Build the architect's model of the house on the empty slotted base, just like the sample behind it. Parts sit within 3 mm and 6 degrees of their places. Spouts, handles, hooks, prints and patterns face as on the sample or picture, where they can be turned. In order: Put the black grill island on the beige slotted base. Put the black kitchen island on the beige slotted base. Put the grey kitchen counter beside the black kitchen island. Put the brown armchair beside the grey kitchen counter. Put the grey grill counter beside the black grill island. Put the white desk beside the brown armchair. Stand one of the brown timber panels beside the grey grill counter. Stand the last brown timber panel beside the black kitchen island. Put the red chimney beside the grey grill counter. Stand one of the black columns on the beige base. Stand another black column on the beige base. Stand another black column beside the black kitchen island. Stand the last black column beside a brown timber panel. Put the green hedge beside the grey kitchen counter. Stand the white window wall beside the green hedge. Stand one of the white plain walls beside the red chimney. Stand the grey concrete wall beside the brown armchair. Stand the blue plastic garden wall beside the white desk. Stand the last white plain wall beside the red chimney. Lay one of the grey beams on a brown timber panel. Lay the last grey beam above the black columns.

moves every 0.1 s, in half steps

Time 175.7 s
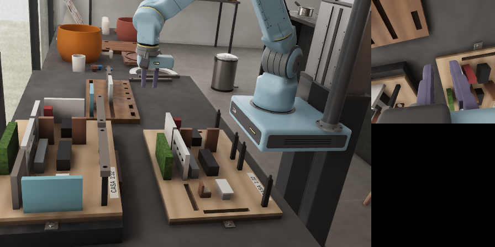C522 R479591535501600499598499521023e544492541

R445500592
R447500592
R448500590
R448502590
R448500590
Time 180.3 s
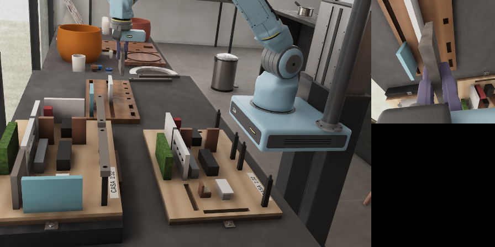C522 R456581567500600499598500521011e529496557

R542500397
R542500401
R544500399
R544500399
R544500399
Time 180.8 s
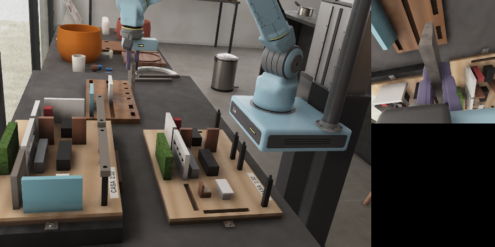C522 R468581540501600500598499521011e540493545

R544500397
R542500399
R542500399
R544500399
R544500397
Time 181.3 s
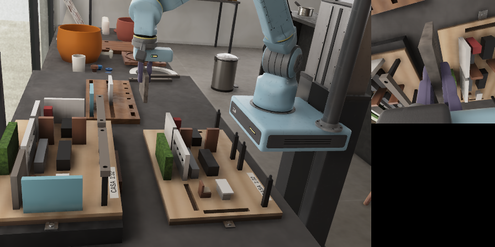C522 R479581515501600500598499521011e550494533

R544500397
R544500399
R544498399
R542500401
R542500399
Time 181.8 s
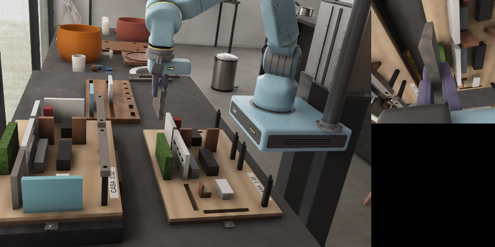C522 R492581485501600500598499521011e557499522

R544500397
R544500401
R544500401
R544500399
R544502399
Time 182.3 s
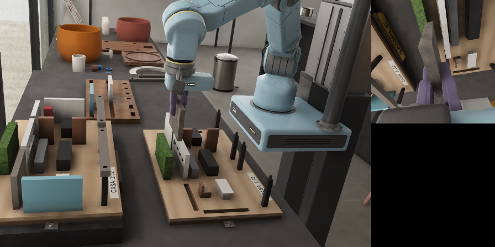C522 R503581460501600500598499521011e562509510

R544506399
R541516405
R532540424
R524568445
R512584471
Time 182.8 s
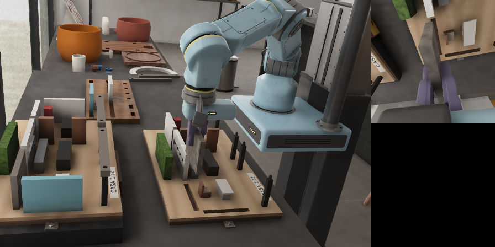C522 R513587436501600501598499521011e562526498

R506590489
R500572498
R500544500
R500518502
hold
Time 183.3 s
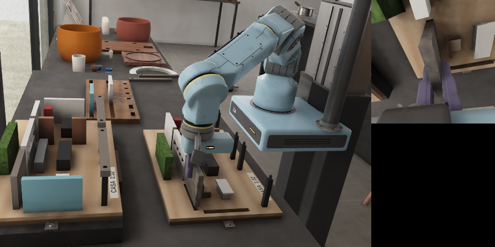C522 R515606433501600500598499521011e562532495

hold
hold
R500502502
R500506502
R500510502
R500512500
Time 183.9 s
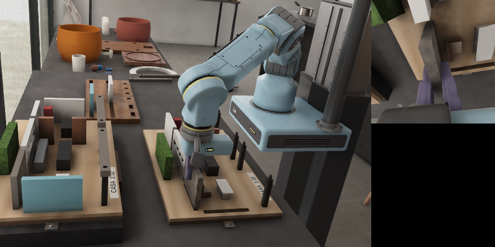C522 R515607434501600500598499521011e562533495

R500512500
R500510500
R500510502
hold
R500502500
hold
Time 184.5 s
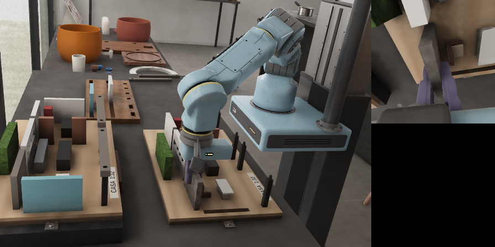C522 R515609434501600500598499521011e562534495

hold
R498500500500500500512
R496500499
hold
R500498500
R500486500
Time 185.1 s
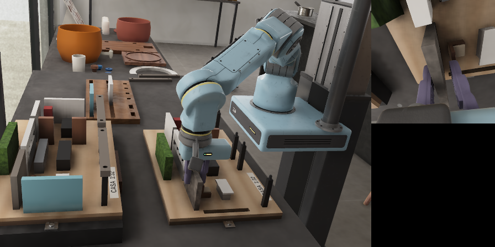C522 R514609434501600500598499521023e562534495

R500468500
R500440500
R497420504
R487420518
R475436537
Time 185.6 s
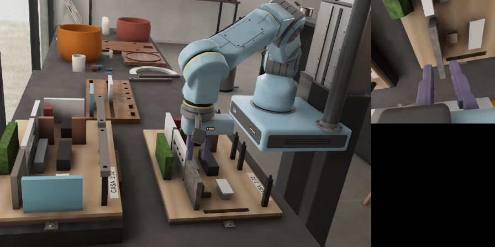C522 R514595434501600500598499521023e562526498

R458458561
R445482577
R438496587
R438498589
R438498589
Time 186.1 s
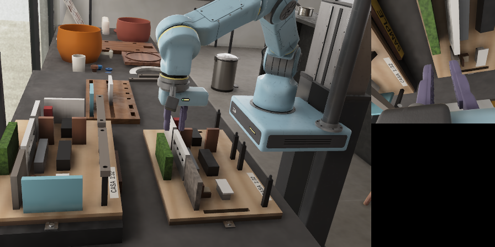C522 R499588455501600500598499521023e557514508

R436500588
R438500587e472484529
R438500589e470486530
R438500587
R436500588
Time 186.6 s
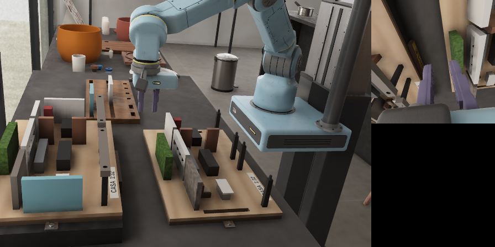C522 R483588477501600500598499521023e548509517

R438500589
R440500587
R438500587
R437500590
R438500589
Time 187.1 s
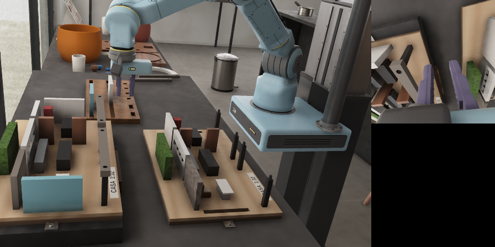C522 R464588503501600499598499521023e536508528

R438500587
R438500587
R438500589
R438500589
R440506589
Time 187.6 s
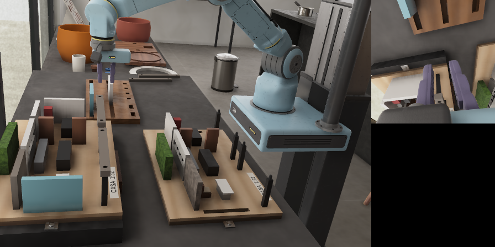C522 R447588527501600499598499521023e523511540

R442524583
R448542574
R460544555
R475534535
R490518515
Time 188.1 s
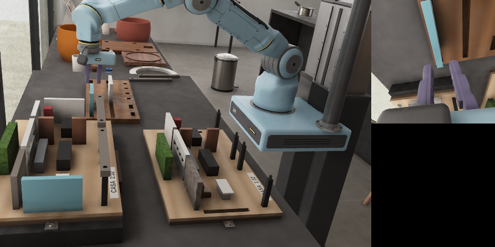C522 R435596544501600499598499521023e512520549

hold
hold
hold
R499510504
R499524510
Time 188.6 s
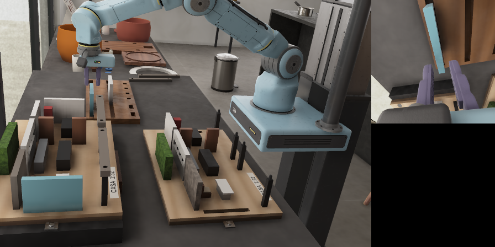C522 R435598545501600499598499521023e512521549

R498544516
R497556520
R497548520
R498532514
R499514506
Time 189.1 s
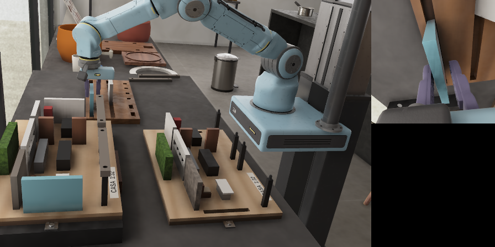C522 R434610550501600499598499521023e508526550

hold
hold
hold
R504500501500500500486
R506500501
hold
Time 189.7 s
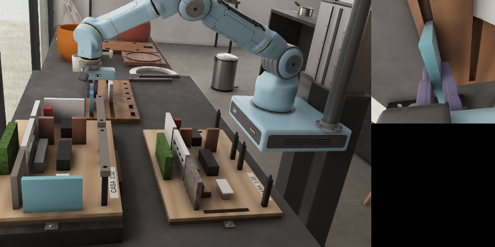C522 R435610550501600499598500521011e509525550

R502498500
R500486500500500500496
R500468500
R503440496500498500504
R507418491500496500500
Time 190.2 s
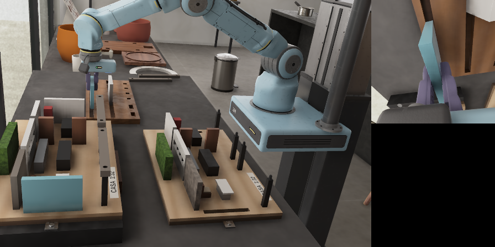C522 R435601549501600499598500522011e510522551

R519406476500492500500
R532412460500486500500
R544428443502480500500
R556444429502476500500
R561468419500472498500
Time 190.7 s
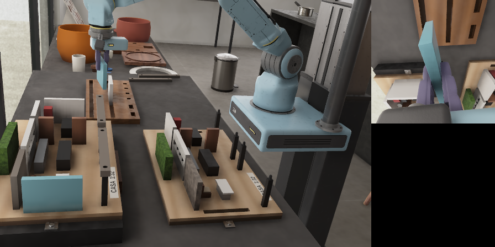C522 R447581535500600500592500538011e522508546

R563488418500472498500
R564498416500472500500
R566498414500470500500
R565498418500470500500
R566500414500470500500
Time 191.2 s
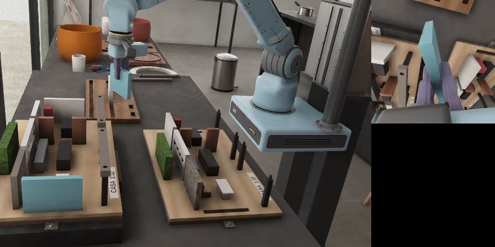C522 R463581515501600500580500560011e535501538

R566500414500470500500
R566500414500472498500
R566498416500472498500
R566498416498470500500
R566500414498470500500
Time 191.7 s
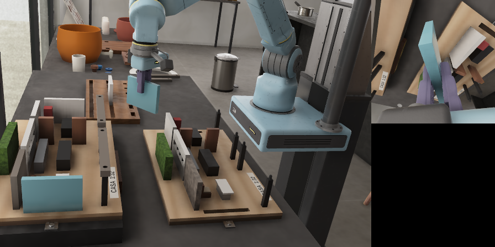C522 R481581492501600500560499580011e545499531

R564500416500470500500
R564500414500470500500
R566500414500470500500
R565500418500472500500
R566500416500472500500
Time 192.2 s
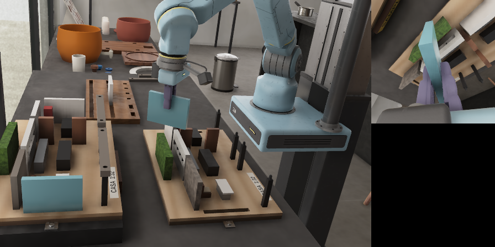C522 R499581469501600500536499593011e553501522

R566498414500470500500
R566500416500470500500
R563500418500472500500
R566500416500470500500
R566500414498470500500
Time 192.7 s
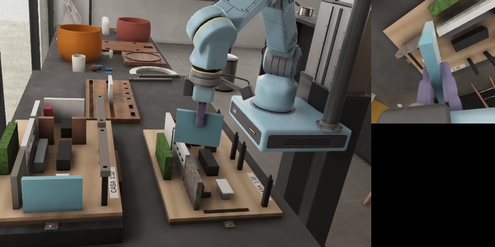C522 R519581443501600501505499600011e559508512

R568500414498470500500
R563506420500472500500
R561518423500474500500
R549544438500478500500
R534568456500484500500
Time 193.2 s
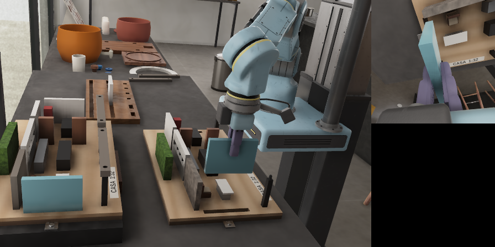C522 R534587424501600501481499598011e564523499

R517584476
R505588493498498500500
R500568500
R498540502
R500518502
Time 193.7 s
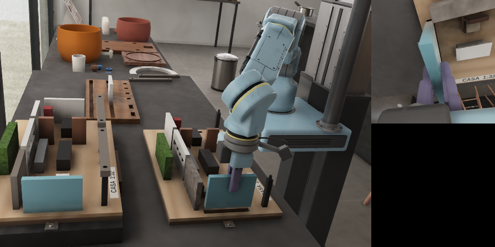C522 R536605422501600500479500598011e564532495

hold
R500498500
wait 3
R500502500
R500506502
R500510502
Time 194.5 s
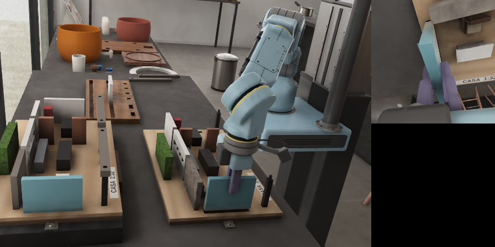C522 R536606422501600500480500598011e564532495

R498510502
R500510500
R500510500
R500510500
hold
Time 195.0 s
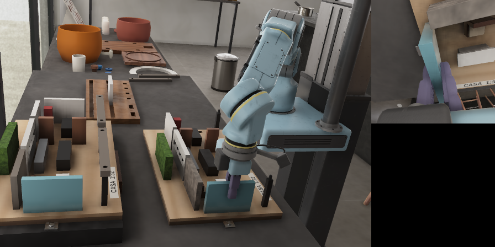C522 R536609422501600500479500598011e563533495

hold
R500500500
hold
R500500500500500500511
R500500498
hold
R500502498
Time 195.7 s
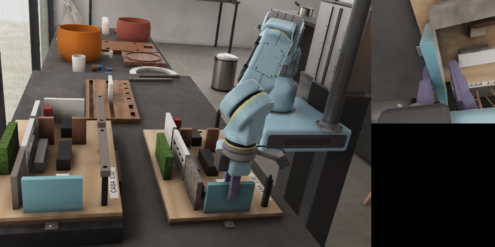C522 R536609422501600500480500598022e563534494

R500498498
R500486500
R500468500
R500442502
R497424504
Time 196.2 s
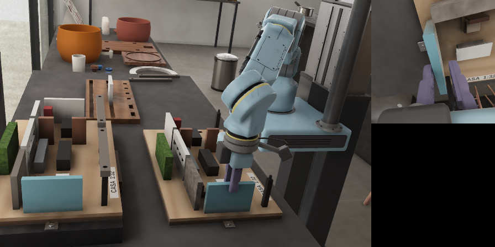C522 R536602422501600500480500598022e564531495

R487430520500506500500
R474450541502512500500
R459474567502520500500
R450492584500526500500
R445500592500528500500
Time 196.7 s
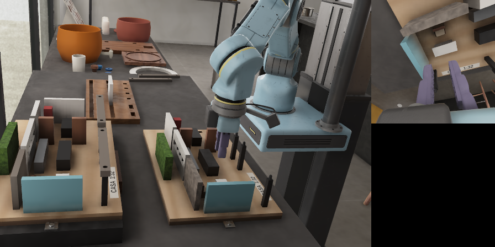C522 R529591433501600500491500600022e562515505

R445498594500528500500e490444545
R445498594500528500500
R445500596500528500500
R443500595500528500500
R445500594500528500500
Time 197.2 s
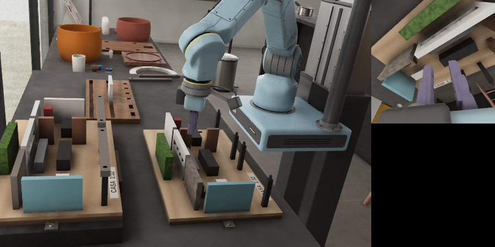C522 R512591461501600500520500598022e558502517

R443500593500528500500
R443500593502528500500
R443498595502528500500
R445498594500528500500
R445500594500528500500
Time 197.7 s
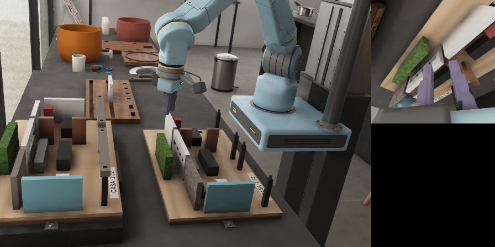C522 R497591486500600500545500589022e552496528

R445500596500528500500
R445500594500528500500
R443500593500528500500
R443500593500528500500
R445500594500528498500
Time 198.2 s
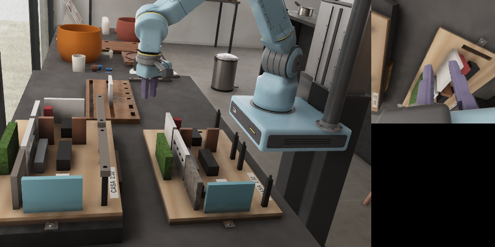C522 R481591512500600499567500574022e544494538

R445500594500528500500
R445500592502526500500
R445500596502528500500
R445500594500528500500
R443500595500528500500
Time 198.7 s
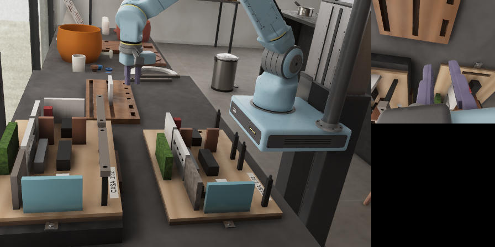C522 R466591538501600500584500554022e534496547

R445500594500528500500
R445500594500528500500
R445500596500528500500
R448510588500526500500
R453522580500524500500
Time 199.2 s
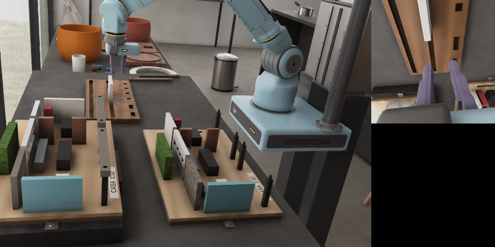C522 R451591563501600499595499530022e522502557

R463530562500518500500
R477530537500510502500
R490518515500504502500
R497506504
hold
